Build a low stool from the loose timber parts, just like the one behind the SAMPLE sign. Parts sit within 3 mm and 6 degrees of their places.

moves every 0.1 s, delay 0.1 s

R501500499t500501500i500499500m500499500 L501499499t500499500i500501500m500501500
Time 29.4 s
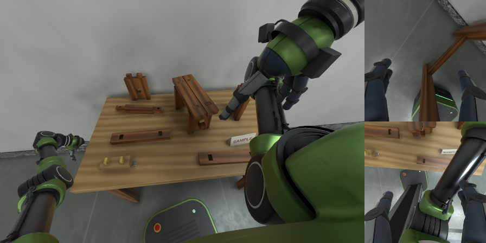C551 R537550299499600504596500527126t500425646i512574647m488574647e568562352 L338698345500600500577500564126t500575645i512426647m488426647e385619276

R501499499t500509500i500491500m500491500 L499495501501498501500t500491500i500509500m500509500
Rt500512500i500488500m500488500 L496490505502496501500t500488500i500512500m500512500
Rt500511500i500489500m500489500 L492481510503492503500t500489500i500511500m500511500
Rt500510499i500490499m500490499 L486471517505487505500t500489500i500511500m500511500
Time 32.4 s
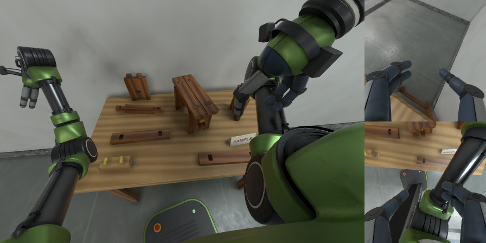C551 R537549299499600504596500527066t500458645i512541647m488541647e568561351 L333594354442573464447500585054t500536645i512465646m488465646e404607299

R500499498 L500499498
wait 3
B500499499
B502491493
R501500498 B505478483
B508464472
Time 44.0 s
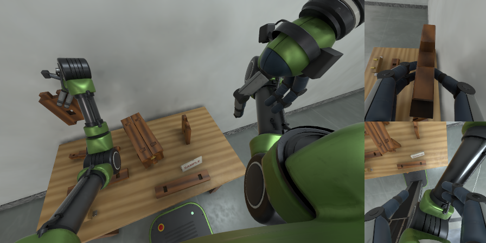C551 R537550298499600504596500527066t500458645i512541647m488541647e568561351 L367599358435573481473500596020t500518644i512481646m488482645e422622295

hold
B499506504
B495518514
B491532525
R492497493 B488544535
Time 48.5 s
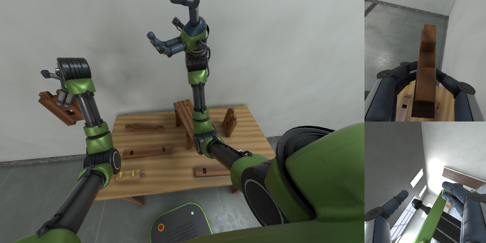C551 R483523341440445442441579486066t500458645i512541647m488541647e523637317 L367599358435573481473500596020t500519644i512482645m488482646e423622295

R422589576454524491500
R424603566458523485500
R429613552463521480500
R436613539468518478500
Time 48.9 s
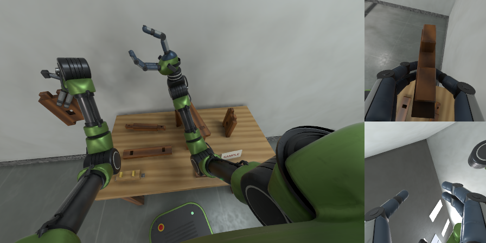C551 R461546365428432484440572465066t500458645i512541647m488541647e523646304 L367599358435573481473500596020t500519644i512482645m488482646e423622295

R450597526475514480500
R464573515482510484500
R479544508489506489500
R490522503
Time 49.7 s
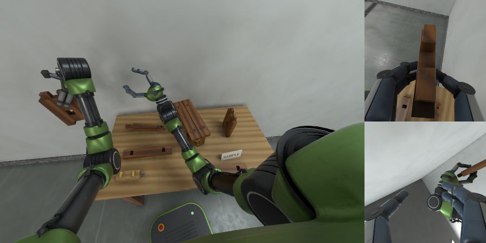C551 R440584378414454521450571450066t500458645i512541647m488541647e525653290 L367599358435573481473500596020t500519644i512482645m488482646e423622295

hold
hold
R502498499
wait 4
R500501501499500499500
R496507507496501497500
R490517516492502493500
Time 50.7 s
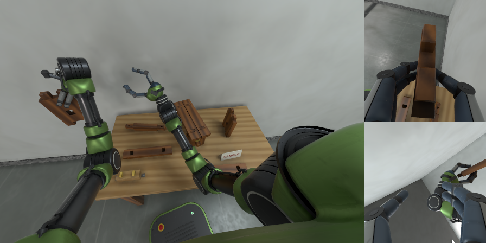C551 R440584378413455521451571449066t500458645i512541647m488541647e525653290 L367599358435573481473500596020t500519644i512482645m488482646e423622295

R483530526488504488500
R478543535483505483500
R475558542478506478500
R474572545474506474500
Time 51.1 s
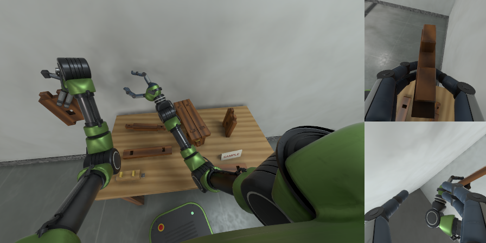C551 R434594387409470530458569442066t500458645i512541647m488541647e524652291 L367599358435573481473500596020t500519644i512482645m488482646e423622295

R476584544470507470500
R481594539468507467500
R489602531466507464500
R497605522466506463500
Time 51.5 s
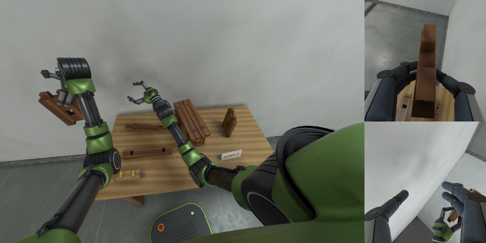C551 R426622401408510539474558423066t500458645i512541647m488541647e521649296 L367599358435573482473500596020t500519644i512482645m488482646e423622295

R506602511466504462500
R513596500466503463500
R519586491468502465500
R523575484470502468500
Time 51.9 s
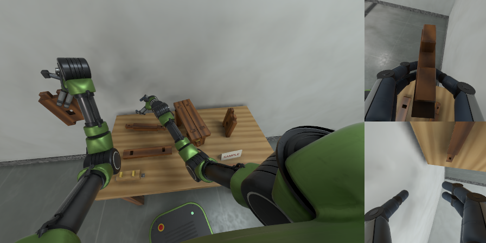C551 R429659405427562528490530405066t500458645i512541647m488541647e516645302 L367599358435573482473500596020t500519644i512482645m488482646e423622295

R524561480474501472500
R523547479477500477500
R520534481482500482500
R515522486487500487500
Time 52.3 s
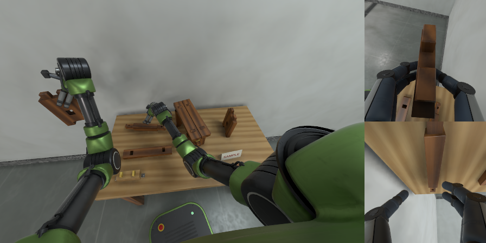C551 R435676399445583510494509401066t500458645i512541647m488541647e514643304 L367599358435573481473500596020t500519644i512482645m488482646e423622295

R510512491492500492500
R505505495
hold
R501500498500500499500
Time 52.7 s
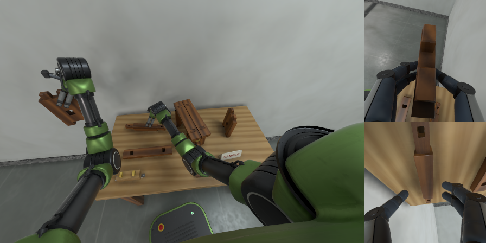C551 R438681396453588502495500400066t500458645i512541647m488541647e513641306 L367599358435573481473500596020t500519644i512482645m488482646e423622295

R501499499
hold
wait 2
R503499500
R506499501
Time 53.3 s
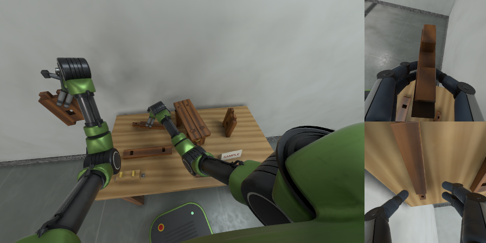C551 R438681396453588502495500400066t500458645i512541647m488541647e513641306 L367599358435573481473500596020t500519644i512482645m488482646e423622295

R511499502
R515499504
R520500505
R523500507
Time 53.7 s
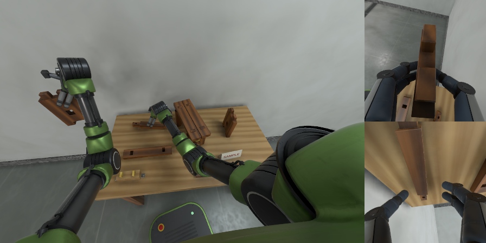C551 R441681397453588503495500400066t500458645i512541647m488541647e514642306 L367599358435573481473500596020t500519644i512482645m488482646e423622295

R524500507
R522499506
R517499504
R513500503
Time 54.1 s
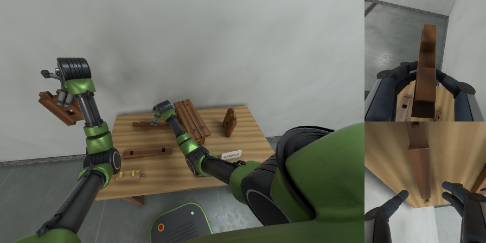C551 R448681399453588503495500400066t500458645i512541647m488541647e517643306 L367599358435573481473500596020t500519644i512482645m488482646e423622295

hold
hold
hold
hold
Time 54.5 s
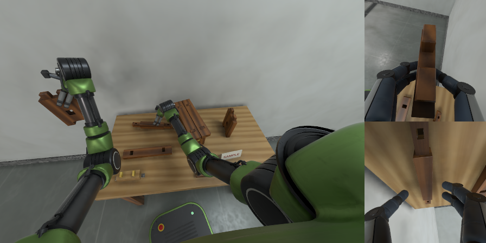C551 R451681400453588503495500400066t500458645i512541647m488541647e519643306 L367599358435573481473500596020t500519644i512482645m488482646e423622295

R498504499t500504500i500496500m500496500
R494511499t500505500i500495500m500495500
R487523499500501500500t500505500
R482533499t500505500i500495500m500495500
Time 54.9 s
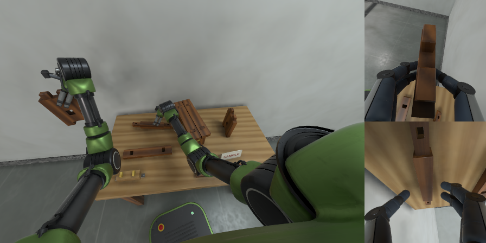C551 R450683400453588503495500400060t500461645i512538647m488538647e518643306 L367599358435573481473500596020t500519644i512482645m488482646e423622295

R479537499t500506499i500495499m500495499
R481535499t500502500i500497500m500497500
R486527500t500506499i500495499m500495499
R491518499t500499500i500500501m500500501
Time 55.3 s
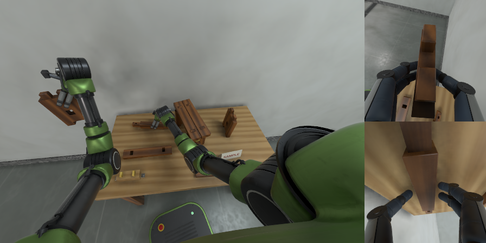C551 R443695400453588502494500400050t500466645i512533647m488533647e515641308 L367599358435573481473500596020t500519644i512482645m488482646e423622295

R495509499i500501500m500501500
hold
Rt500499501
hold
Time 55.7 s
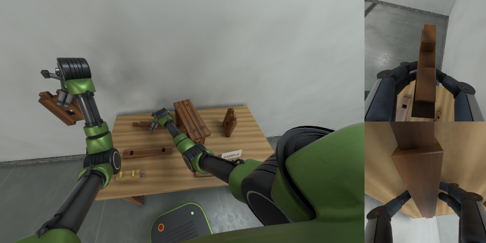C551 R441698401453588503494500400051t500465646i512534647m488534647e514640309 L367599358435573481473500596020t500519644i512482645m488482646e423622295

hold
Rt500504500i500496500m500496500 L503503500500504500500
R500500499t500512500i500488500m500488500 L505510502500509500500
Rt500512500i500488500m500488500 L508521504500517500500
Rt500502500i500499500m500499500 L511532507500525501500
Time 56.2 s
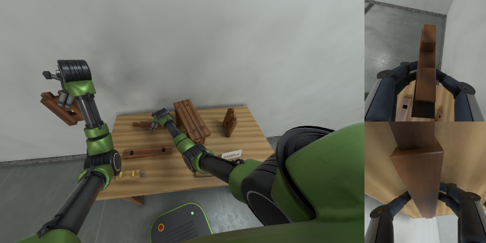C551 R441699401453588503494500400038t500472646i512527647m488527647e514640308 L367601358434574485478500598020t500519644i512482645m488482646e423623294

Rt500507497i500495498m500495498 L514543509500534501500
Rt500517493i500487496m500487496 L516552512500541501500t500480492m500519492
R501498499t500526489i500479493m500479493 L518558513500545501500
R501495499 L518560513500548500500
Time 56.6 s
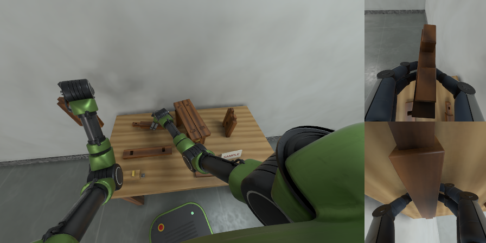C551 R441699400453588503494500400032t500476644i512525646m488526646e513640309 L372617363433573513521501598020t500519644i512482645m488482645e424638280

R501489498t500524490i500479493m500479493 L519561513500548500500
R499482496500499500500 L518561513501549500500
R496476490500497500500 L518562514501549500500
R493472484500495500500 L517562515501549500500
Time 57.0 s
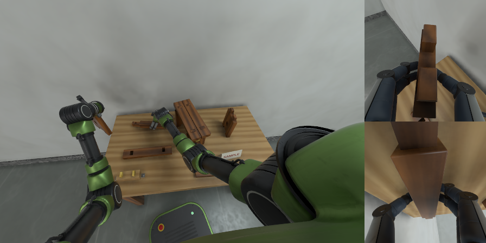C551 R441696400453588502494500400032t500476644i512525646m488525646e514640308 L377635368445573541562502578020t500519644i512482645m488483645e423645269

R489471476500493500500 L516560515501548500500
R486472470500492500500 L515558514502545499500
R485476467499491500500 L514553512502540499500
R486480469499491500500 L512546510502533499500
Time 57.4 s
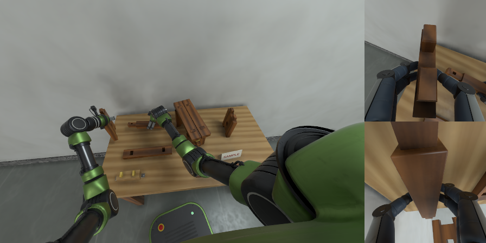C551 R437688393454589499502500400032t500476644i512525646m488525646e514642305 L382655374472573563592502538020t500520644i512482645m488483645e420648262

R489484475499493501500 L509536507501524500500
R492489481500495501500 L506527504500515500500
R496492489 L504518502500508500500
R499495494500498500500 L502511500
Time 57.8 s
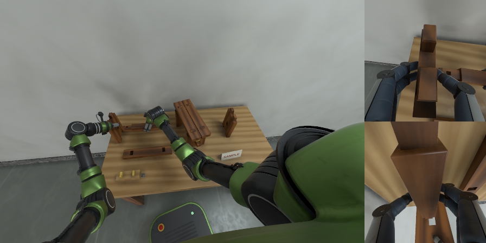C551 R434684385454588495509499400032t500476644i512525646m488525646e514644302 L385667376490572568599502513020t500520644i512482645m488483645e417647263

L502506499
hold
L501501499
hold
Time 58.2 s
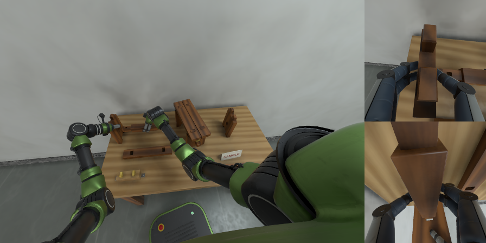C551 R433683384454589495510499401032t500476644i512525646m488525646e513644301 L385670377491572569599502511020t500519644i512482645m488483645e417647263

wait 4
R501498500
hold
hold
R499498500
R497498500
R494498500499499500500t500523492m500478493 L501499499
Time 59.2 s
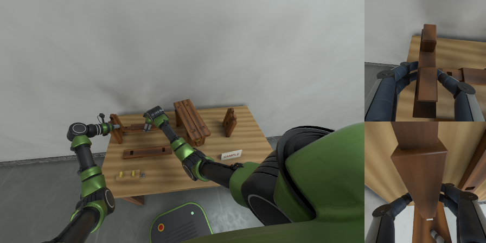C551 R433683385454589495510499401032t500476644i512525646m488525646e513644302 L385670377491572569599502511020t500519644i512482645m488483645e416647264

R491498500498498500500
R489498500498498500500
R488498500498498500500
R488498500
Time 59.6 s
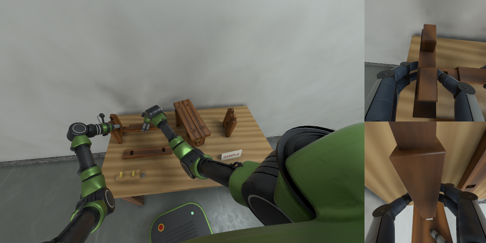C551 R430683385454589492512497401032t500476645i512525646m488525646e511642303 L385670377491572568599502511020t500519644i512482645m488483645e417647264

R488498499
R487498498
R484498497
R481498496
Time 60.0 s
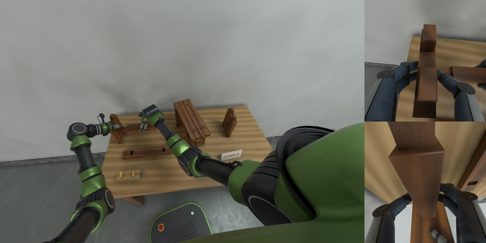C551 R426683385454588491513497401032t500476645i512525646m488525646e509640305 L385670377491572568599502511020t500519644i512482645m488483645e417647264

R478498496
R477498496
R477498496
R479498496
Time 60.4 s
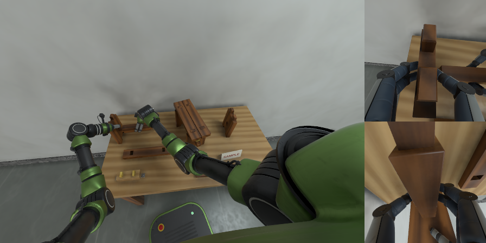C551 R418683384454588491513496401032t500476645i512525646m488525646e503636307 L385670377491572568599502511020t500519644i512482645m488483645e417647264

R482497497
R488498498
R492497498
hold
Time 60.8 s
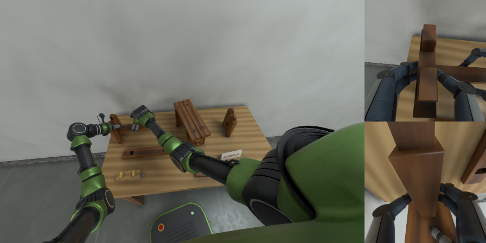C551 R413683383454588491513497401032t500476645i512525646m488525646e501634307 L385670377491572569599502511020t500519644i512482645m488483645e417647264

R499498499
L502499499
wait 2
R500498499t500512496i500489497m500489497
Rt500501500i500499500m500499500 L501499499
R499498499t500499500i500501500m500501500 L500499499501501499500
Rt500498500i500503500m500503500 L499499499501500498500
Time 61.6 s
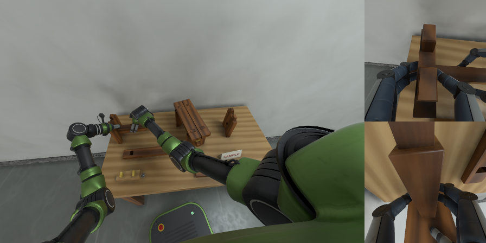C551 R412683383454589491513497401034t500474645i512526646m488526646e500633308 L385670377491572569599502512020t500519644i512482645m488483645e416647264

R499498499t500497500i500504500m500503500 L497499498501500497500
Rt500492500i500508500m500508500 L496499498501500496500t500478492i500518493
R500498499t500492500 L495499498501500496500
R500497499 L494500498500500496500
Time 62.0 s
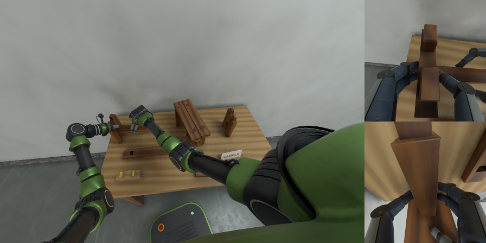C551 R411683383454588491513497401042t500471645i512530646m488530647e499633308 L384670377493572569599499511020t500520645i512483645m488483645e416646264

R502493500 L494500498500500496500
R505488500 L495500499t500477490i500517493m500517493
R511479501 L496500499500500498500
R517472502499501500500 L497500499500500498500
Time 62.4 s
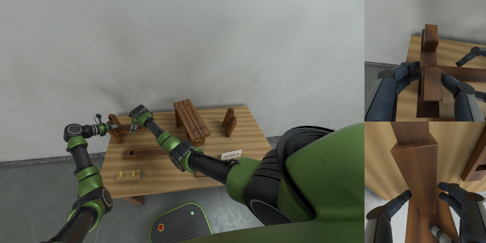C551 R411681383454588491513497401052t500465645i512534646m488535646e499633308 L383670376497572569599494511020t500521645i512483645m488484645e414646264

R526465503498505501500
R536462503495511502500
R546460504492519505500
R554459506489527508500
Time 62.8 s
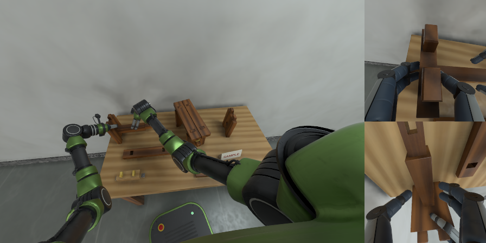C551 R418672384453588492508495400053t500465645i512534646m488535646e503636307 L382670376498572569599492511020t500520645i512483645m488483645e413645265

R558457507486533513500
R559455508484537517500
R558454508482539521500
R557455507481539524500
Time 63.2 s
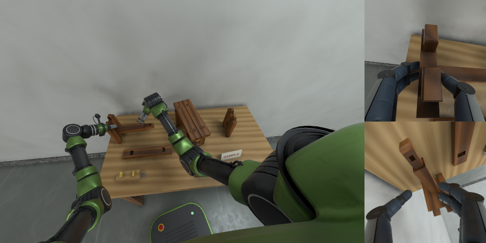C551 R437656387439579499473478406053t500465645i512534646m488535646e514642305 L382670376498572569599492511020t500520645i512483645m488483645e413645265

R556458505481538526500
R556463504481538527500
R557468502480537528500
R558474500480537529500
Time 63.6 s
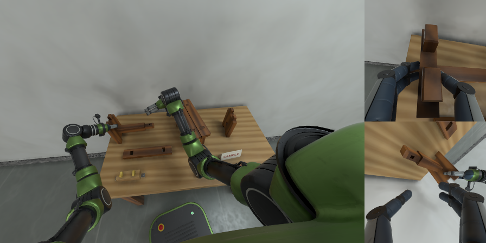C551 R452644389423563512450454427053t500465645i512534646m488535646e521646304 L382670376498572569599492511020t500520645i512483645m488483645e413645265

R558480498480536529500
R559484496480535529500
R560488495480535529500
R561492494479535529500
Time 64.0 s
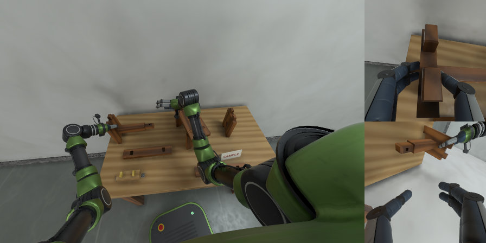C551 R470637389416542534447424461053t500465645i512534646m488535646e531651298 L382670376498572569599492511020t500520645i512483645m488483645e413645265

R561496493479535529500
R562498493479535529500
R563500493479535529500
R564500493480535529500
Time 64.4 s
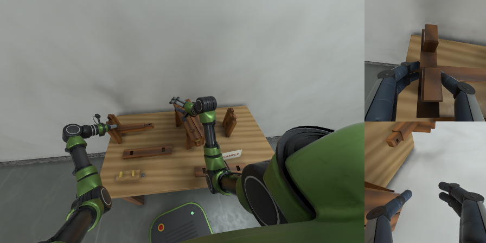C551 R489634388423526558467406498053t500465645i512534646m488535646e539656288 L382670376498572569599492511020t500520645i512483645m488483645e413645265

R565501494480535529500
R566502494480535529500
R567503494480535530500 Lt500476490i500516494m500516494
R568504493480535530500
